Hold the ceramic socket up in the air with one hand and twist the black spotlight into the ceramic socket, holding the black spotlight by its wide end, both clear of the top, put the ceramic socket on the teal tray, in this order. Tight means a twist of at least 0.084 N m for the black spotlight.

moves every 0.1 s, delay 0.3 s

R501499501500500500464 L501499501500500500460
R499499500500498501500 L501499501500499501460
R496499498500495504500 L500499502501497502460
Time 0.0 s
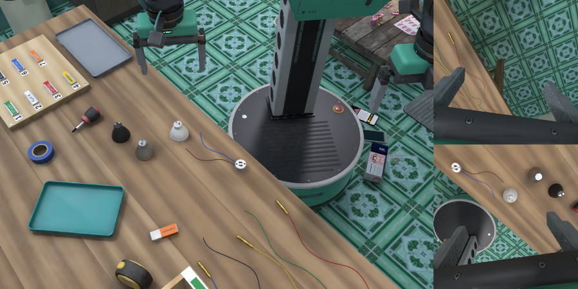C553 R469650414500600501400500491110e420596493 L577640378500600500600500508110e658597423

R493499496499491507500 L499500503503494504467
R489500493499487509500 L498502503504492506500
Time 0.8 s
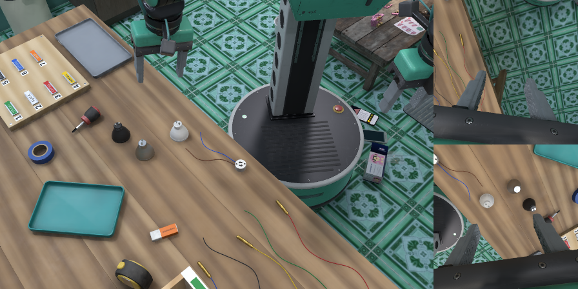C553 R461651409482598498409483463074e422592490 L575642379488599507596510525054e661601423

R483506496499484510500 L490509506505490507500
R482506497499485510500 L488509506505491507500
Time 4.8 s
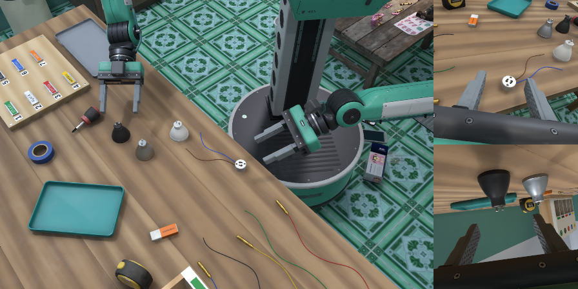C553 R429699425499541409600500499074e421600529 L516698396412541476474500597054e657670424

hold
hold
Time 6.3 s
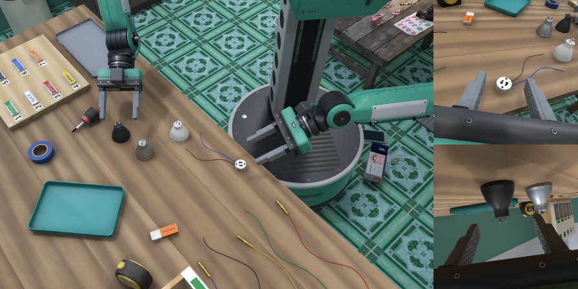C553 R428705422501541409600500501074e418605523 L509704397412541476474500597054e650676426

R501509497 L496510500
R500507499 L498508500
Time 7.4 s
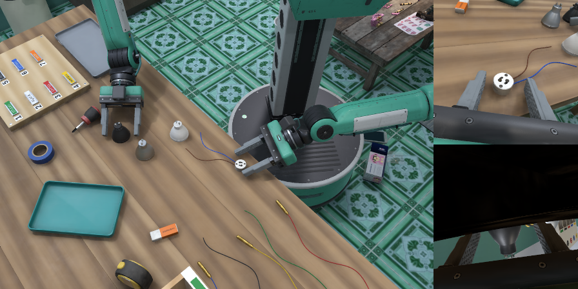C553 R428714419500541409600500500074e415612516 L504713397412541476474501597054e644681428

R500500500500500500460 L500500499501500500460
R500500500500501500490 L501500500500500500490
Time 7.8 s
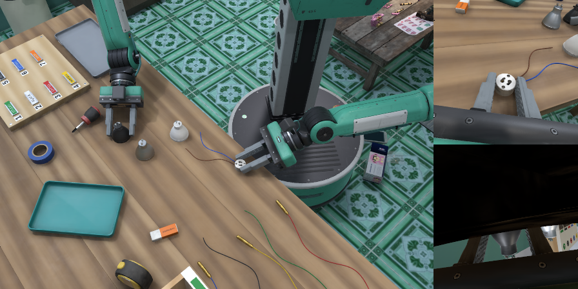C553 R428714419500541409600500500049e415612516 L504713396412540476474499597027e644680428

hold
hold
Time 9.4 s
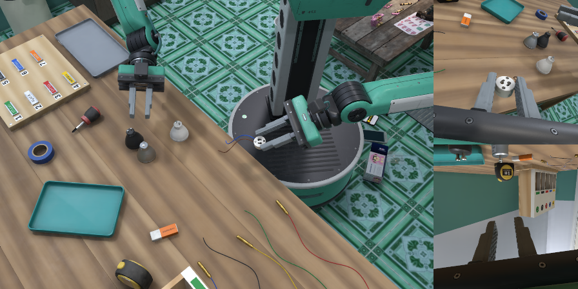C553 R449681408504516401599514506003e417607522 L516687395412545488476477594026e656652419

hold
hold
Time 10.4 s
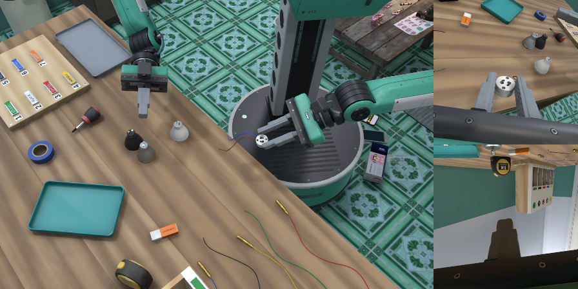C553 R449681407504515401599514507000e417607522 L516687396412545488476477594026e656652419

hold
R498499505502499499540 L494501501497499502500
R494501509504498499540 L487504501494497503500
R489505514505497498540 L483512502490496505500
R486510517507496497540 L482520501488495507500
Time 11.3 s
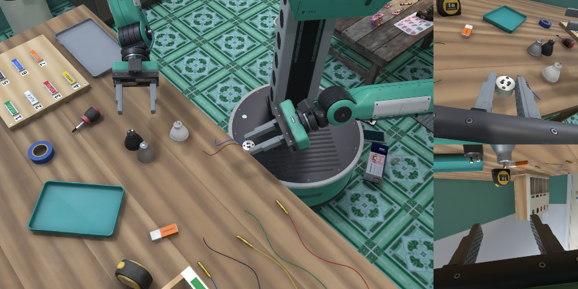C553 R444684413510524404599510513074e420603527 L508693396409535476471490595026e651669423

R490516509508496497500 L498522501
R494514506507497498500 L500516501
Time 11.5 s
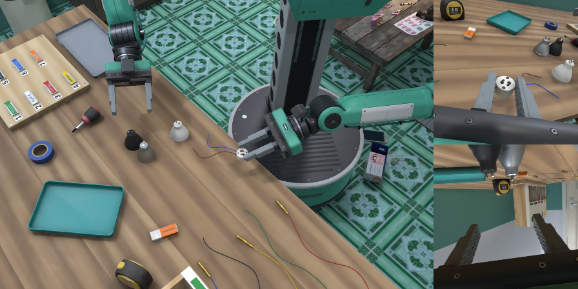C553 R440688417514530406598507517074e420601528 L505701395409528470468496595026e647684430

R498510503504498499500 L501510501e497510508
R500506502503498499500 L501507501e497510508
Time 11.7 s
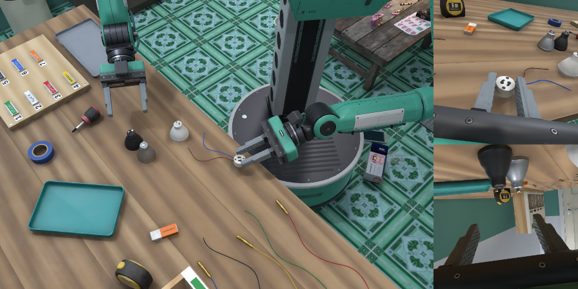C553 R436693419519536409598503521074e421599526 L504708395409527469467498594026e644694437

L501505502e498505504
L501504501e499501501
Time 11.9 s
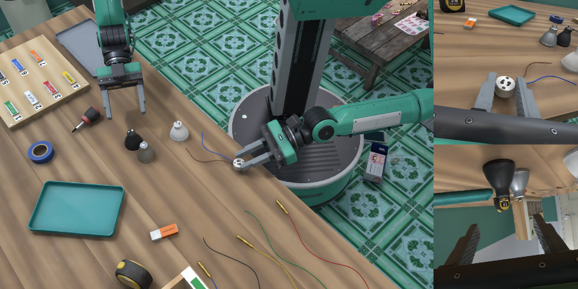C553 R435696420521539410597501523074e421598525 L503710395409527469467498594026e644695437

R501499501 L501503501500500500500e499500500
Le499499499
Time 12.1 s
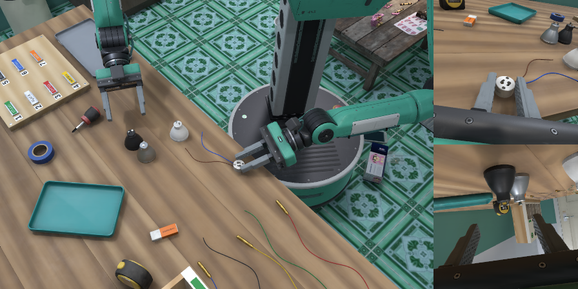C553 R435697420522541411597500524074e420598523 L504711395409527469467498594026e643698440

hold
hold
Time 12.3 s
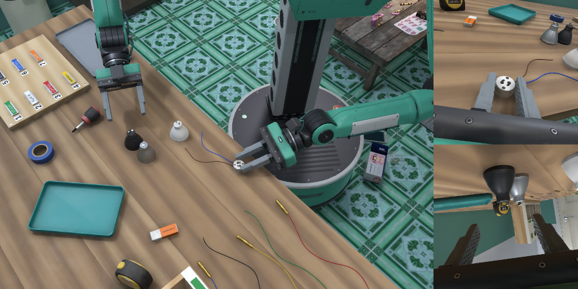C553 R435697420522541411597500524074e420598523 L504711395409526469467499594026e643698440

R502504498 L501502501500500499518
R503511495 L501500501
R503519491
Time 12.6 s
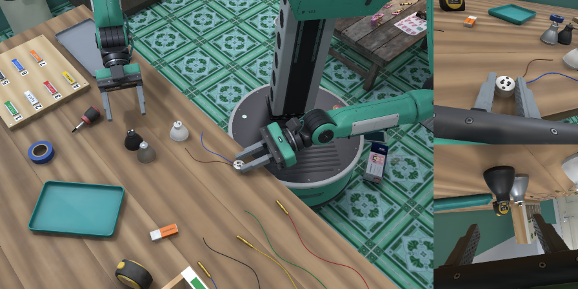C553 R435697420522541411597500524074e420598523 L504711395409526469467499594026e643698440

R504524489
R504524490 L500499501501502498500
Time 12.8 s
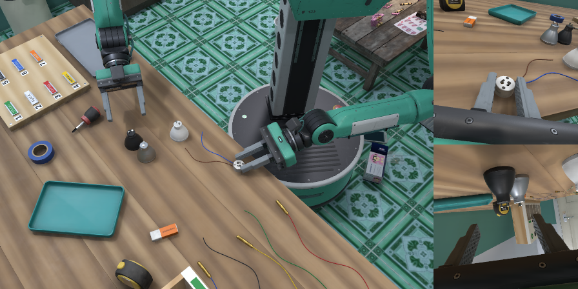C553 R436698420522541411597500524074e420599523 L504711395409526468467499594034e643698440

R503521492 L499499501501504495500
R503516494 L499500501501505493500e499464473
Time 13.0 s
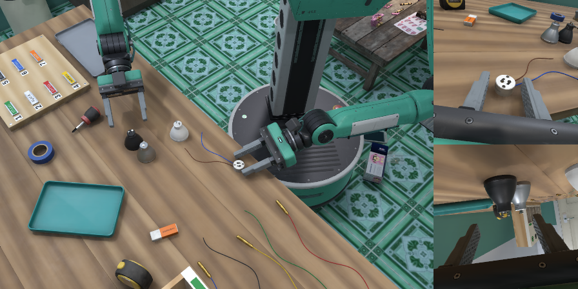C553 R436702418522541411597500524074e418603520 L504712395409526469467499594044e643698440

R502511496 L500500501502506492500
R501507498 L501500500502505493500
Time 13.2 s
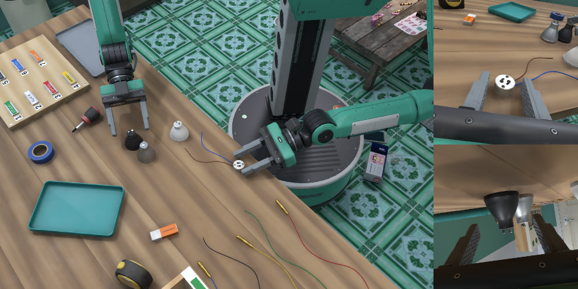C553 R437708415522541411597500524074e416608516 L503712395409528470468499595044e643696438

R501505500 L501500501501504495500
L500499502500502497500
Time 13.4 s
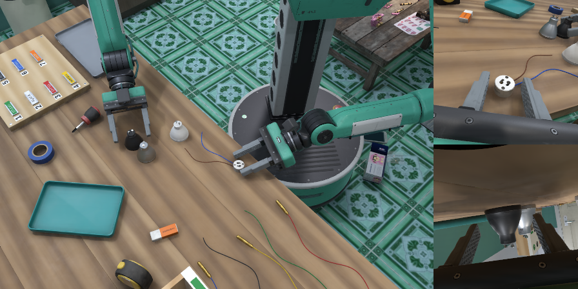C553 R437712413522541411597500524074e415612513 L503712395409533473472500596044e643689433

R501499501
hold
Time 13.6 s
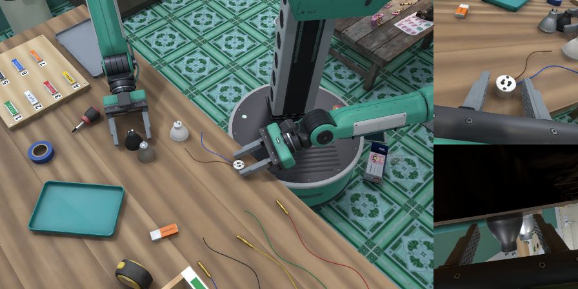C553 R437714413522541411597500524074e414613512 L503712395410538478475499597044e643681428

L501499501
hold
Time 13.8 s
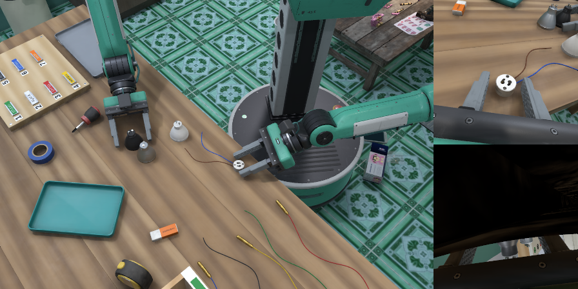C553 R437715413522541411597500524074e414614511 L503713395411540479477500597044e643677426

R501499501 L500501501
L500502502
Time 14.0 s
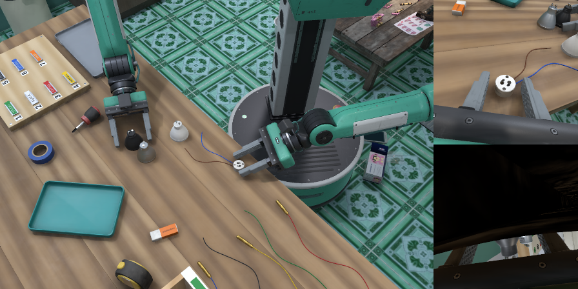C553 R437715413522541411597500524074e414614511 L503713395411541479477500597044e643677426

hold
hold
R501499501
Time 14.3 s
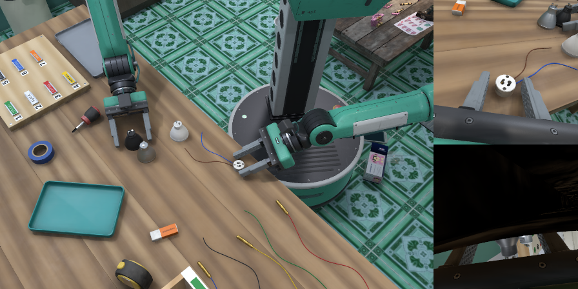C553 R437715413522541411597500524074e414614511 L503713395411541479477500597044e642677426

hold
R501499501500500500460 L501499501500500500460
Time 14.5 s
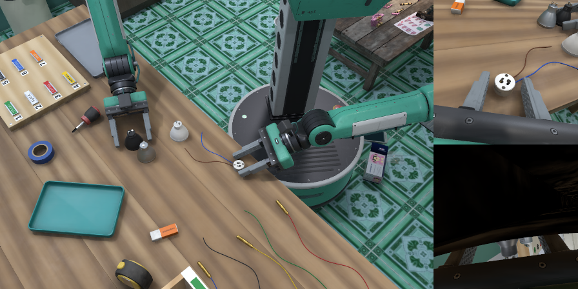C553 R438715413522541411597500524074e414614511 L503713396411541479477500597044e642678426

R501499501500500500460 L501499501500500500460
R501499501500500501460 L501499501500500500460
R501499501500500501490 L501499501500500500490
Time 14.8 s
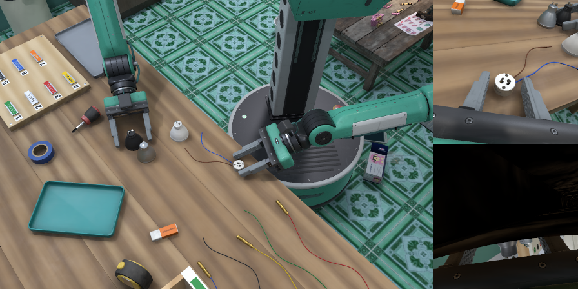C553 R438715413522541411597500524062e414614511 L503713396411541479477500597043e642678426

R501499501500500500490 L500499501500500500490
R501499501500500500490 L500499501500500500490
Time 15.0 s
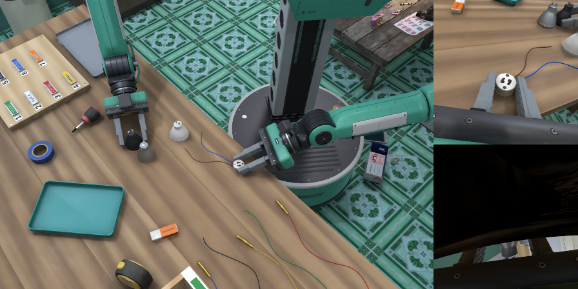C553 R438715413522541411597500524049e414614511 L503713396411541479477500597027e642678426

hold
hold
hold
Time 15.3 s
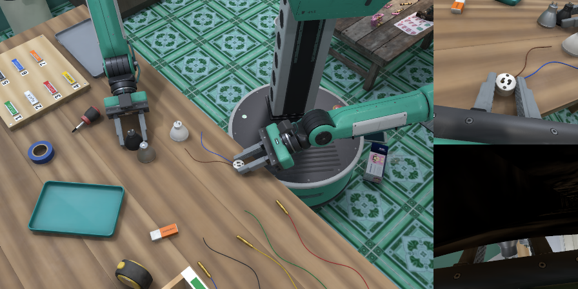C553 R438715413522541411597500524049e414614511 L503713396411541479477500597027e642677426

hold
R500487502 L503489501
R500474502499499500500 L506478501
R504460499497499501500e506482520 L511466501503501500500
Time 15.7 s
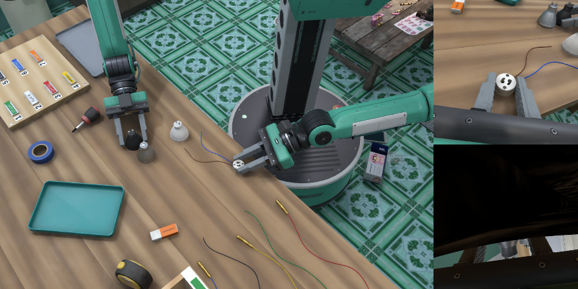C553 R438715413522541411597500524049e414614511 L503713396411541479477500597027e642677426

R510452495495498502500e507484523 L516459501507501501500
R517454490490497504500e505492515 L521459501511502501500
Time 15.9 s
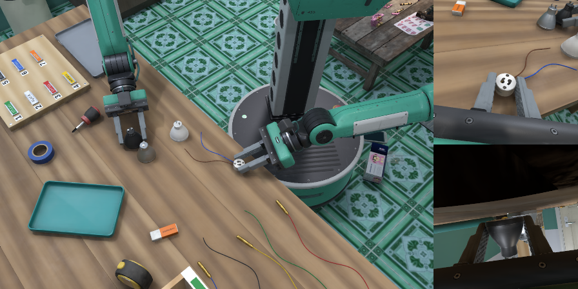C553 R437712413522541411597500524049e415612513 L503711395411541479477500597027e643677426

R523460486485495506500e501502507 L523462501514502501500
R526466483483494507500 L523467499516502501500e519460492
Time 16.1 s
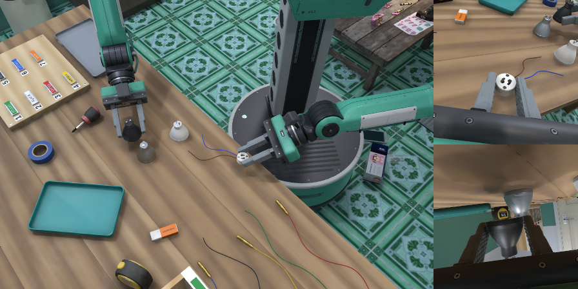C553 R438702412522539411597502525049e416608517 L506703395411541481478497597027e645672424

R529469483483494507500 L523470500516503501500
R532472483484495507500 L523473500516503501500
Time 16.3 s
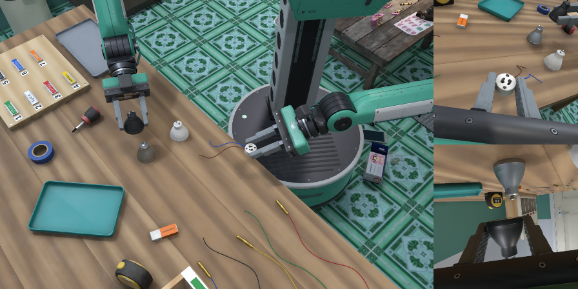C553 R444691409524529408595510528049e418606522 L512693395410543487479485597027e653657419

R535474482483495507500 L523474501516503501500
R537476481483494507500 L522477501516502502500
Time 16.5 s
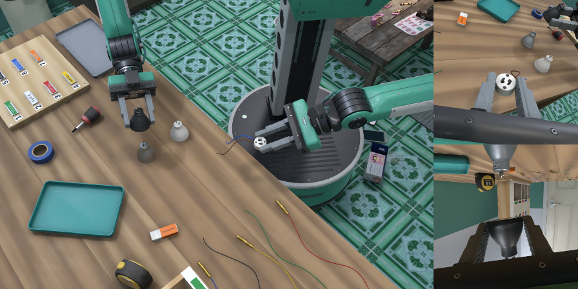C553 R450684405527519406593519531049e417609521 L517686395410543494481473594027e657652419

R538478481484494507500 L522479500517502501500
R540480481484495507500 L521480499517502501500
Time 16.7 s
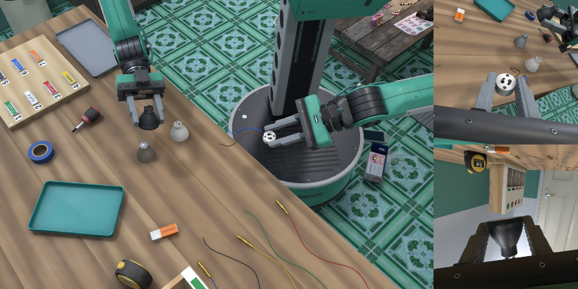C553 R455680402529511405592525531049e416610521 L521682395410543500482464592027e659653419

R543480480483495507500 L522480498516502501500
R544481480483494507500 L521481499516503501500
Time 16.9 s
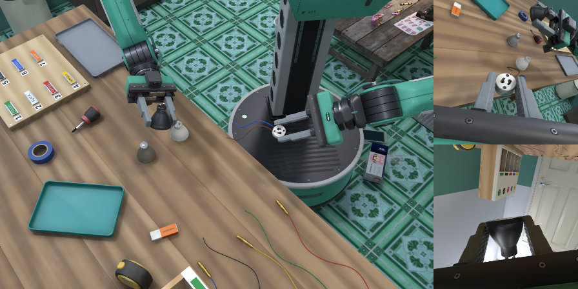C553 R463675397533501406589534531049e415615517 L525678395410542506484453587027e663655421

R546482480483494507500 L521481499516503502500
R547483480484495507500 L520482499516502502500
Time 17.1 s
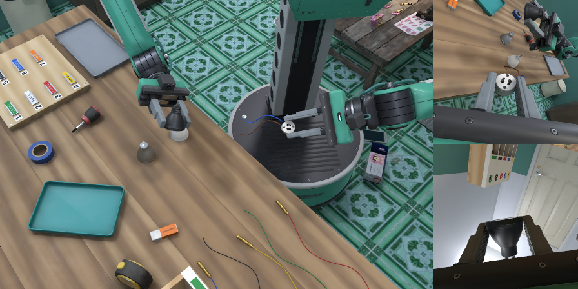C553 R475670392538489408585545529049e413623507 L531672394410540515486440579027e667656422

R549483481484495507500 L520483499516502501500
R549484481484494507500 L519484498516502501500
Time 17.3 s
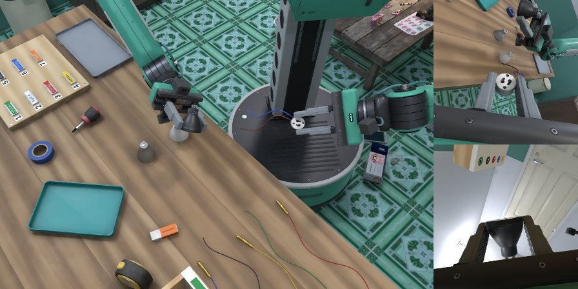C553 R482667388542481411582551527049e413626503 L535669394410538520488432573027e668657423

R549485481484494507500 L518484497516502501500
R550486482485495507500e515525453 L517485497516503501500
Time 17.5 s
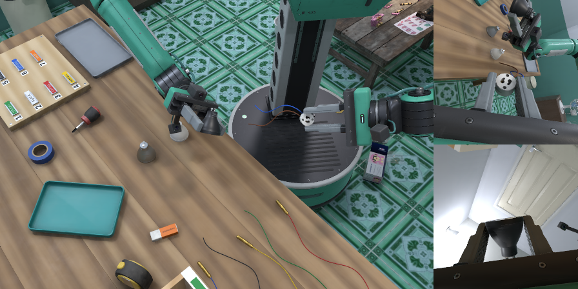C553 R492664383546473415578558524049e413632494 L539665393409534526490424564027e670658424

R551487483485495507500 L517485497516503501500
R551487483485495507500 L516486497516502501500
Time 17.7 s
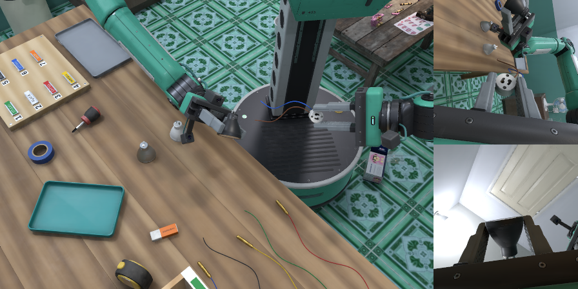C553 R503660379551465421574565519049e414639485 L543662393410530531491416554027e671658424

R551488484485495506500 L514486496516502501500
R552488486485495506500 L512486495516502501500
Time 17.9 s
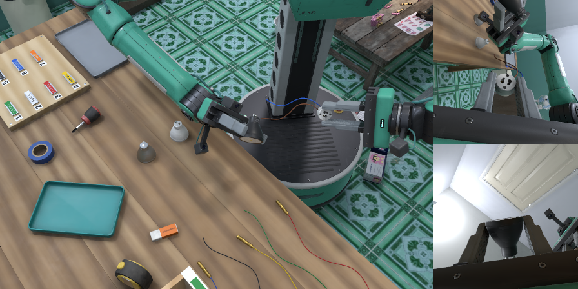C553 R514657375556459428569571514049e417645475 L547659391410525536492410544027e672658425

R551489488486495507500e528512457 L510488495515502501500
R545490492487496507500 L506490495513502501500
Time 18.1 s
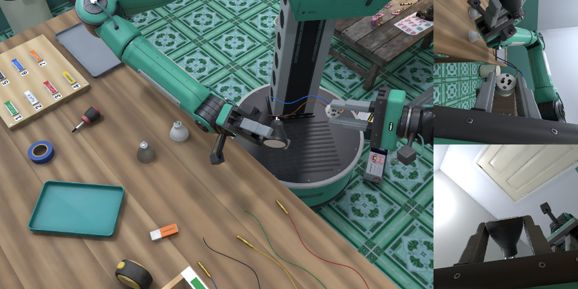C553 R525655371561454435565575508049e422649465 L550656390411520540493406532027e672658425

R538490497489496505500 L503492495511502501500
R529492502492497504500 L499494495508501501500
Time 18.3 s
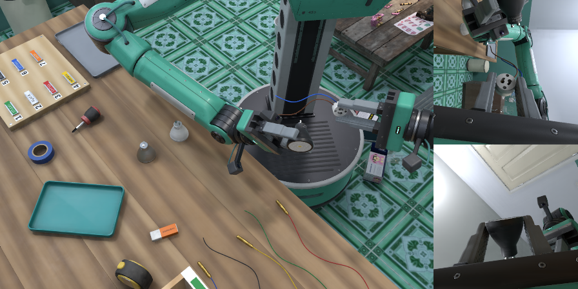C553 R537653368565450443562579501049e428654456 L552653389411515544494402520027e672658425

R520492504495499502500 L496496495505500501500
R511495504 L497498498503500500500
